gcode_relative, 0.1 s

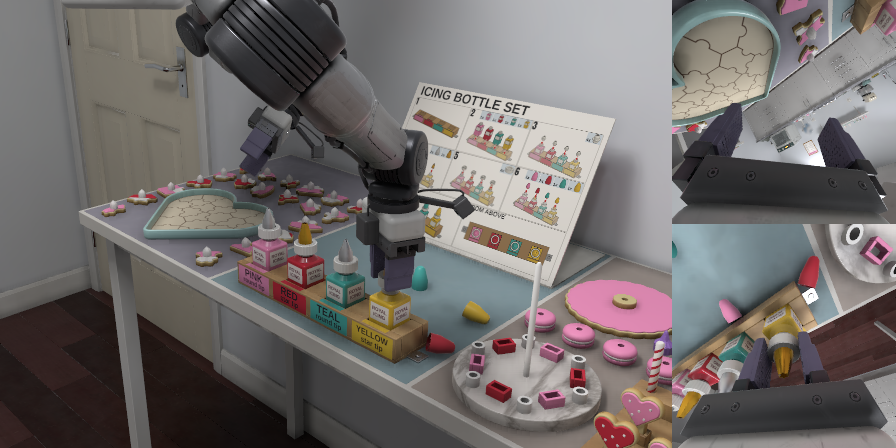R 383 -255 112, 0 0 -100, 43 -90 0, 35. L 114 180 139, -50 -59 -64, 19 -79 59, 94. Base. Camera 363 -1196 570, -6 92 -38, 100 6 0

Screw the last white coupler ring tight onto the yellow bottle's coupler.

T1 G91 G1 X0.0 Y0.0 Z0.0 A-0.1 B0.0 C-12.2 S26.2
